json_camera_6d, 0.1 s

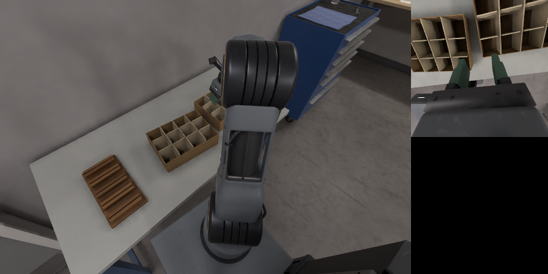R 53 -162 753, -22 38 90, 75 -52 41, 46. Base. Camera 698, 0 -61 -79
{"arm": {"position": [0.053, -0.162, 0.753], "rotation": [-0.626, -0.761, 0.171, 0.748, -0.525, 0.406], "gripper": 0.046}, "base": [0.000, 0.000, 0.000]}

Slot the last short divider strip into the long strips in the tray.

{"arm": {"position": [0.053, -0.160, 0.749], "rotation": [-0.626, -0.760, 0.174, 0.748, -0.523, 0.408], "gripper": 0.060}, "base": [0.000, 0.000, 0.000]}
